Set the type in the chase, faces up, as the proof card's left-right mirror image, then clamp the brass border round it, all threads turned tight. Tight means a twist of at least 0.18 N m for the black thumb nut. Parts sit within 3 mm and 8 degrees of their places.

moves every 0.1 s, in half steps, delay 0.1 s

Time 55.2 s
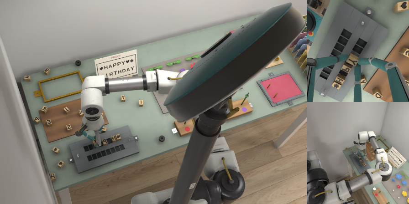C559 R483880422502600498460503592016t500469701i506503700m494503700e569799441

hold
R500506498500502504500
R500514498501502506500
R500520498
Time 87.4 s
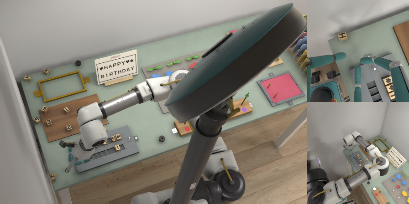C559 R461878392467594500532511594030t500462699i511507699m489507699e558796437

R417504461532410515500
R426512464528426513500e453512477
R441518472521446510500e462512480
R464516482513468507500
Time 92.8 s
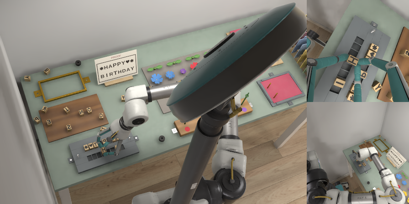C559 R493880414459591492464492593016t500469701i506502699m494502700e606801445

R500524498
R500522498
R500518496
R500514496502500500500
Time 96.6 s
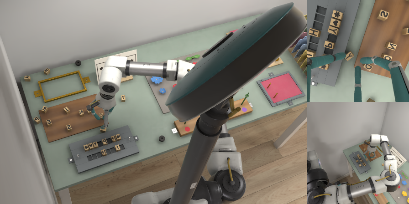C559 R488877448494600498483501599030t500462699i511506700m489506699e581793444

R486516560504510485500
R494516535
R498508516504502498500
hold
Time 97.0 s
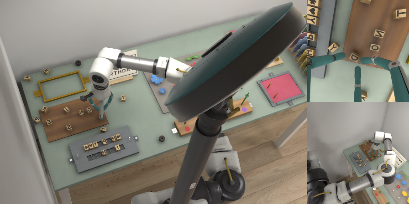C559 R487879457500600499488501599030t500462699i511506700m488507699e575793442

R500498498
hold
hold
R500512498
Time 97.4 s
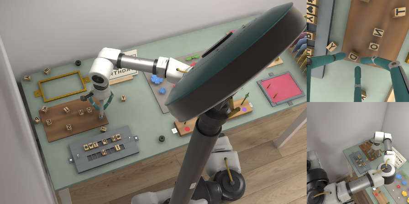C559 R488879457500600500488500599030t500462699i511506700m488507699e575793442

R498524498500498500500
R500532498
R498532498
R498526498
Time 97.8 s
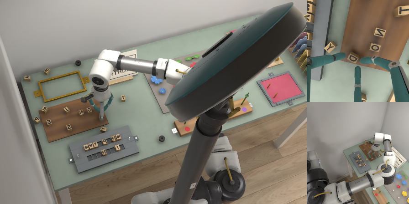C559 R488884457500600500487500599030t500462699i511506700m488507699e574796443

R498520498
R500512498
hold
hold
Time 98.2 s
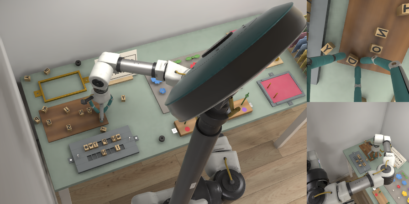C559 R488886457500600500487500599030t500462699i511506700m488507699e574797443

hold
Rt500504500i497498500m502499501
Rt500502501
Rt500502501i497498500m503499500
Rt500503501i497498500m504498500
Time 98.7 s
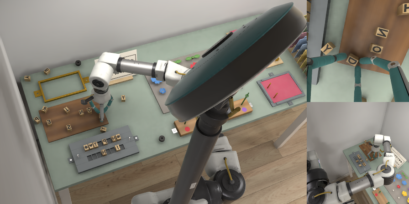C559 R488887457500600500487500599025t500464700i508505700m490506700e574797443

Rt500504500m504498499
Rt500505500
Rt500505500
Ri499500499
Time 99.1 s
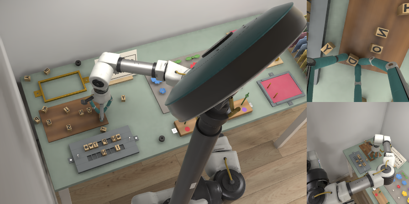C559 R488887457500600500487500599018t500469701i506504700m494504699e574797443

Rt500505500i498499499m501498500
hold
Ri498497498m502496500
Rt500503499i497495498m501496500
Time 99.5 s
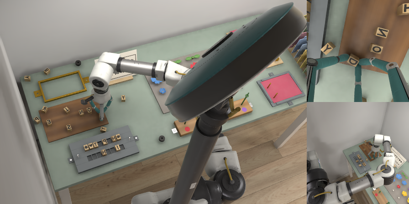C559 R488886457500600500487500599017t500471701i506505700m494504700e574797443

Ri497494498m501495499
hold
R500486496500504500500
R499466492500512500500
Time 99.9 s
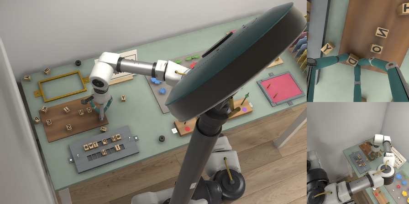C559 R488886457500600500487500599016t500469701i505502699m494502700e574797443

R500450480500530500500
R502448460500556500500
R502456443500578500500
R503468435502592500500
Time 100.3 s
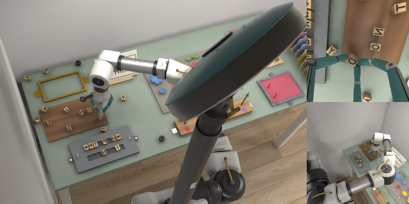C559 R488880454500600500506500600016t500469701i505502699m493502700e576792442

R503480433502598500500e508472497
R503486435500600500500e504470496
R503492437500602502500
R504494441500602502500
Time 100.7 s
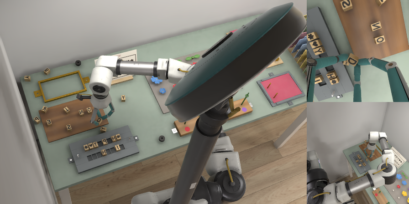C559 R488876443500600501557499582016t500469701i505502699m493502700e576787442

R504496441500602500500
R504498443498602500500
R502498443498600500500
R502498443500600502500
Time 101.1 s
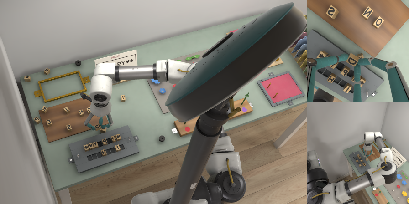C559 R489876434500600501592500538016t500469701i505502699m493502700e576784441

R502498443500600502500e493470491
R502498441500602502500e489468489
R504498441500602502500
R503498439500602500500
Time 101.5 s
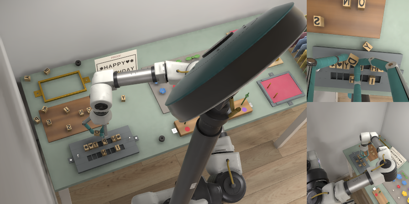C559 R489876425499600501599501483016t500469701i505502699m493502700e574778439

R503500437498602500500
R503500433498600502500
R502502427500598502500
R504504425500592502500
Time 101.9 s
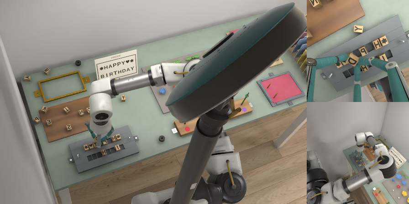C559 R490876415499600502574502433016t500469701i505502699m493502700e571774437

R503510433500576500500
R503522453500550500500
R501524474500528500500e483500494
hold
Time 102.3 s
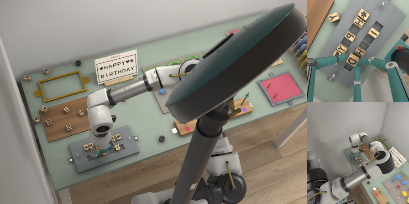C559 R490879406499600502542502409016t500469701i505502699m493502700e566771435

hold
hold
hold
R502510496498496504500
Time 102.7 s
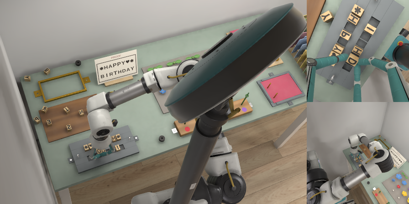C559 R490880405499600502539502408016t500469701i505502699m493502700e566771434

R504518496499494508500
R504524496
R502520498
R500518496
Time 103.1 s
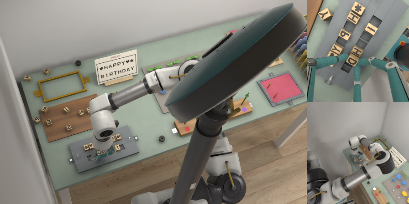C559 R491883405496600502541503409016t500469701i505502699m493502700e568773436

R498516496
R500514496
R500512498
R500508498
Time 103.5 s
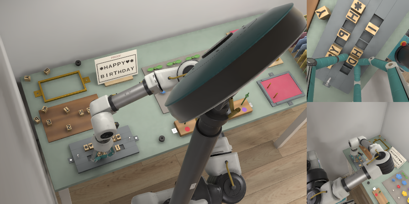C559 R491886405495600502541503409016t500469701i505502699m493502700e567774436

hold
hold
hold
Rt500495500i502501500m497502500
Rm498501499
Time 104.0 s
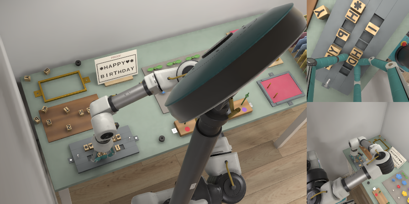C559 R491887405495600502541503409018t500467701i505502699m493502700e567775436

Rt500495500i502501499m498501499
Rt500496499i503502499m497502500
Ri504503501m497503501
Ri504503501
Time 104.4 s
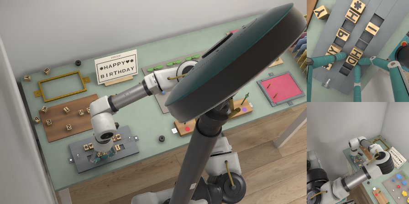C559 R491887405495600502541503409027t500461700i509505698m489505700e567775436

Ri502502501
Rt500501500m500501500
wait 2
R500470504
R504444514500502500500
R513432549500506500500
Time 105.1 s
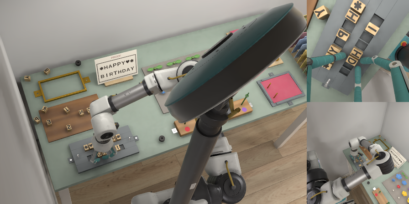C559 R491885405496600502541503409030t500462700i511507699m489507700e568773436

R523438584498510498500
R533458617498514498500
R537474631498518498500
R539490635500520498500e568512517
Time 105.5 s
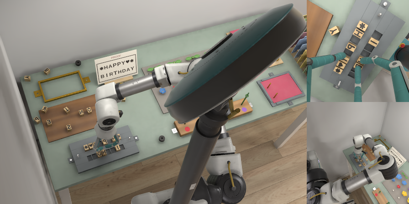C559 R495876419496600501536502407030t500462700i511507699m489507700e580772439

R539494637500520496500
R537498639500520496500
R539498639500520496500
R539500639500520496500
